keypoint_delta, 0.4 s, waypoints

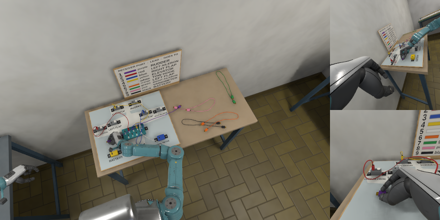R -394 1325 409, -70 71 -5, -8 0 100, 0, tips 10 36 124, 16 56 125, 7 45 63. L -704 1114 163, 30 95 6, -36 17 -92, 15, tips 15 -26 124, 15 -68 125, 7 -44 75. Base. Camera 1356, -2 90 43, 100 2 0

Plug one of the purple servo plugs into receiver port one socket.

R499504500502501482500502517t504489500i498516500m500499506 L500500501498501495501500503t500500500i499500500m500500500 B500500500
